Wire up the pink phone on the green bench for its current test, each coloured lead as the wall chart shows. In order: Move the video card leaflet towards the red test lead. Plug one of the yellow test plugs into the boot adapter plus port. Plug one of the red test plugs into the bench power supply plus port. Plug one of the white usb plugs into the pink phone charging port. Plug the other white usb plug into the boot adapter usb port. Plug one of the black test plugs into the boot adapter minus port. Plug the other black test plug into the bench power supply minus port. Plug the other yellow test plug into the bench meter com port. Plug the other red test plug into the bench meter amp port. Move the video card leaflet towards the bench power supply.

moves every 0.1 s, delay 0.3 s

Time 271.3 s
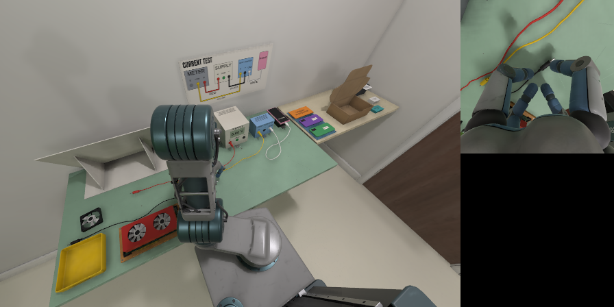C551 R477669350493600496547500412026t500478657i545500657m500523658r491500645e484550305 E472551

R500502500r510500489
R502510500500501500500r510500488e500504506
R503518500499502500500r509500488e500508513
R502518500500502500500r508500488e500508514
R501515500r507500487e500506511
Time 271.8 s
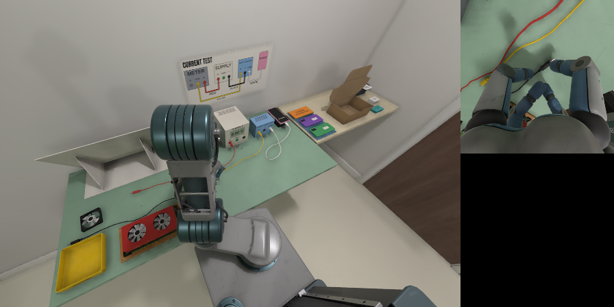C551 R477670350493600496547500412025t500478657i545500657m500522657r508500630e484550305 E472551

R501511500r507500487e500505508
R500509500r506500487
R500505500r503500490
Rr501500492
Rr500500494
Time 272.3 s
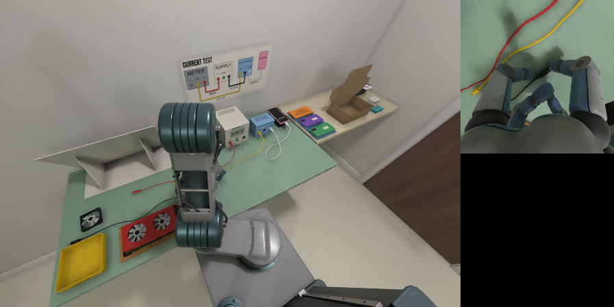C551 R478678350493600496545500411025t500478657i545500657m500522657r521500611e484554312 E472551

hold
Rt500509501m500493500
Rt500510501
Rt500511499m500493500
Rt500506499m500491499
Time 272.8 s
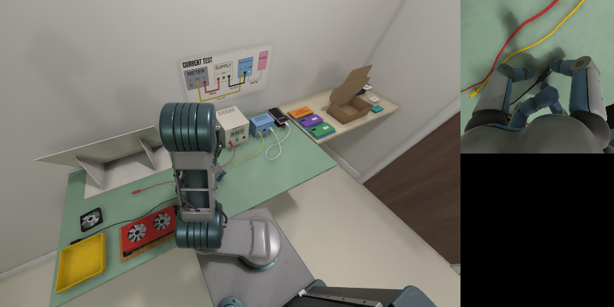C551 R478679351493600497545500411025t500478657i545500657m500522657r524500599e484554312 E472551

Rm500491498
Rm500490497
Rt500503500m500488495
Rt500504499m500486493
Rt500507497m500485492
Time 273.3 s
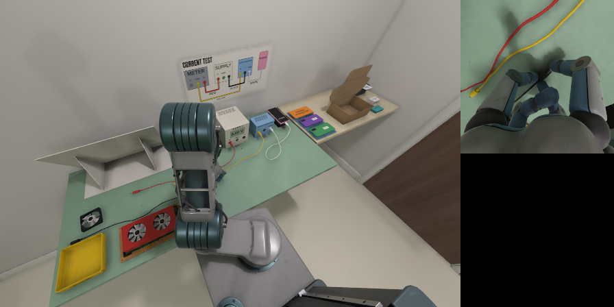C551 R478679350493600497545500411004t500489658i545500657m500512658r524500599e484554312 E472551

Rt500509495m500485492
Rt500511493
Rt500513491
hold
R500500500
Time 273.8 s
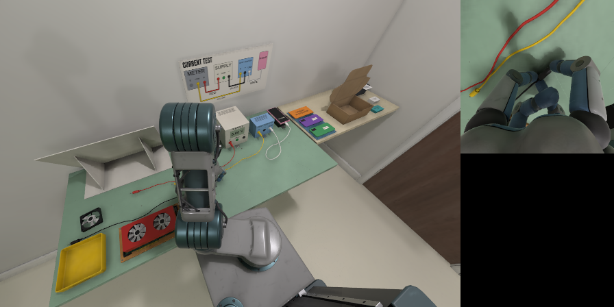C551 R478679350493600497545500411001t500488659i545500657m500508657r524500599e484554312 E472551

R500495500
R500490500
R500488501t500501501m500495496
R500488501t500501502
R500488500t500502502m500493496
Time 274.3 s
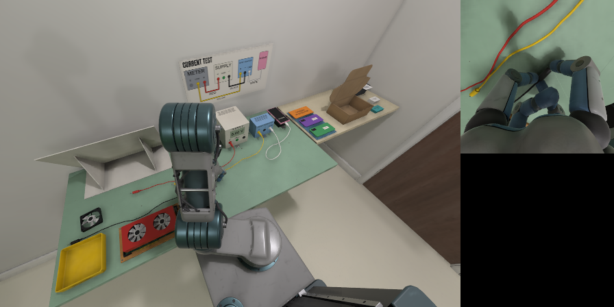C551 R478678350493600496545500411000t500490657i545500657m500509658r524500599e484554311 E472551

R500488500t500504500m500490494
R500493500t500507497m500488493
Rt500509494m500487492
R500500500
hold
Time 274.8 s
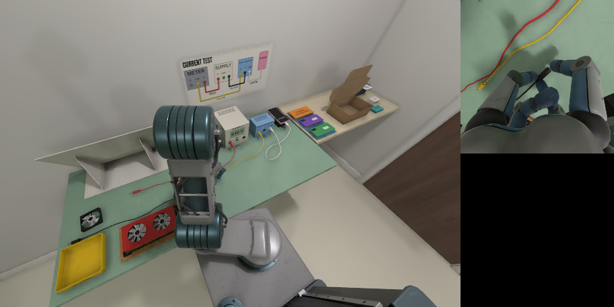C551 R478672350493600497545500411002t500488660i545500657m500509656r524500599e484552306 E472551

Rt500504497i491500501m500496499
Rt500506495i492500501m500494498
Rt500509494i491500501m500492497
Rt500511493i491500500m500489494
Rt500512494i490500499m500487492
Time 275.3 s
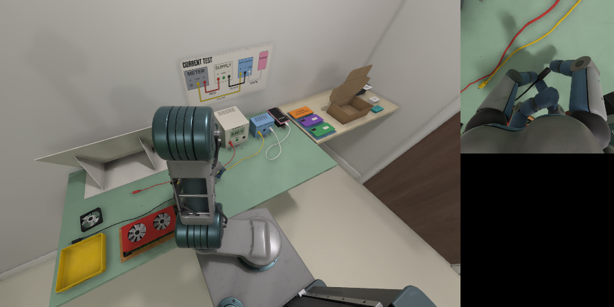C551 R478671351493600496545500411001t500488659i543500657m500508656r524500599e484551306 E472551

Ri489500499m500486492
Rt500512497i488500498
hold
hold
hold
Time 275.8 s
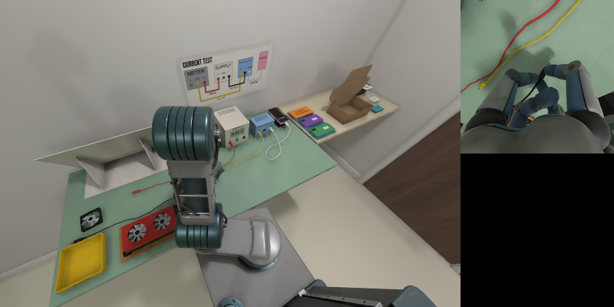C551 R478671350493600496545500411000t500491656i531500658m500509657r524500599e484551306 E472551

Rt500494501i507500500m500499499
Rt500495500i507500499
Rt500497500i506500499
hold
Ri500500501
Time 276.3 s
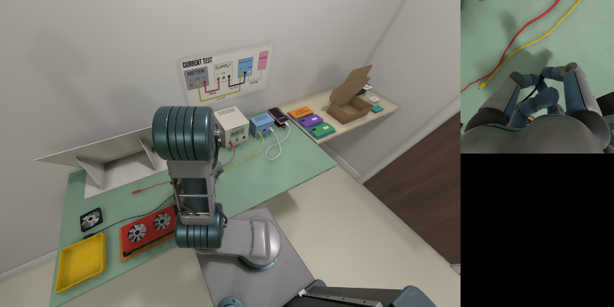C551 R478671350493600496545500411000t500494657i527500658m500506656r524500599e484551306 E472551

Ri499500501
hold
Ri499500500
R501503500i499500500
R501510500
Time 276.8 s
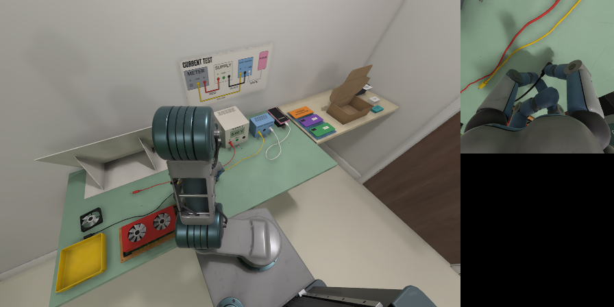C551 R478671350493600496545500411000t500490658i532500658m500506655r524500599e484551306 E472551

R500514500
R500515500i499500500
R500513500t500502499i498500499
Rt500504498i495500499m500497498
Rt500507497i494500500m500494496
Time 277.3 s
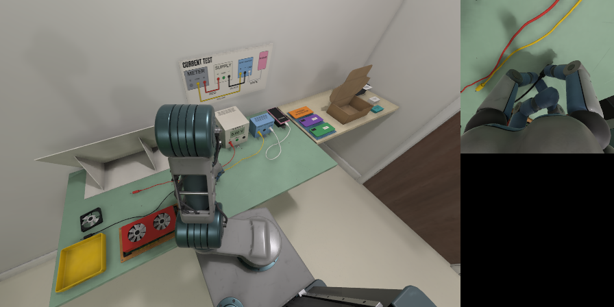C551 R478674350493600496545500411000t500489658i531500658m500506655r524500598e484552309 E472551

Rt500509496i493500501m500492495
Rt500511494m500490493
Rt500512493i493500501m500487492
hold
hold
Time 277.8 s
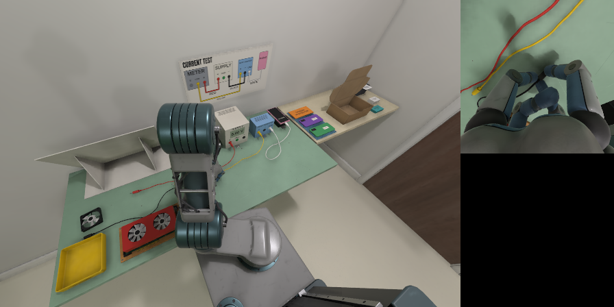C551 R478677351494600497545500411001t500489658i532500657m500509656r524500598e483553311 E472551

R499505499t500501500i499500499m500494498
Rt500491499i499500498m500507500
Rt500491499i498500498
Rt500491498i497500498m500507500
Rt500489500i500500501m500507500
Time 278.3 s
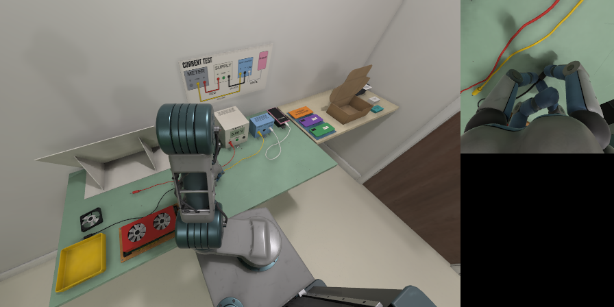C551 R478677351494600497545500410001t500489658i531500658m500509656r524500598e483553310 E472551

Rt500494501i502500503m500507500
Ri501500503m500507500
Ri503500503
Rt500501500i506500503
Ri509500503
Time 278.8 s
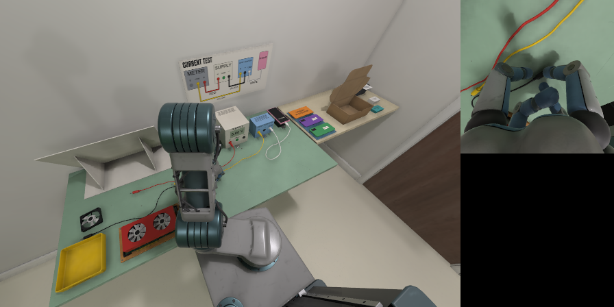C551 R478677351493600497545500411026t500474657i528500656m500519656r524500598e484553311 E472551

Ri512500503
Ri514500503
Ri513500503
Ri505500501
Ri494500498
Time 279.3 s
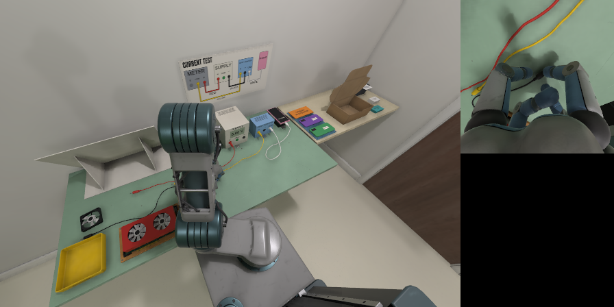C551 R478677351493600497545500411029t500475658i530500658m500524656r524500598e484553311 E472551

Ri491500497
Ri491500498
Rm500500501
hold
hold
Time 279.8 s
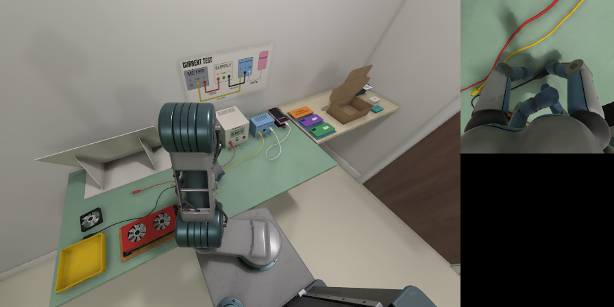C551 R478678350493600496545500411029t500475658i536500659m500524656r524500598e484554312 E472551

R501493500t500491500i503500500m500510501r478500539
R503487501t500480500i514500500m500521501r433500559
R509485504m500519500
R514486507499501500500
R515489508r478500505
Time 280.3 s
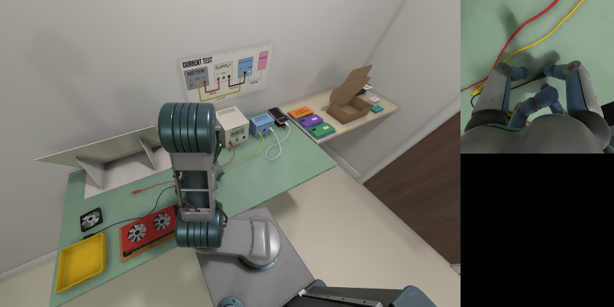C551 R478677350493600496545500411034t500473658i532500658m500526657r521500608e484553310 E472551

R513492506
R507496503
Rr499500500
hold
R500500500
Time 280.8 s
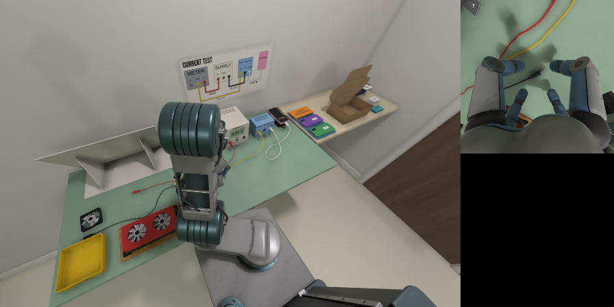C551 R484670353492600496544500410070t500455658i545500658m500544657r456500657e486551308 E472551

Rt500511500m500491501r509500501
Rt500513501m500494502r506500502
Rt500514501m500494502r516500496
Rt500514500m500492501r516500496
Rt500510499m500491500r515500495
Rm500489499r515500494
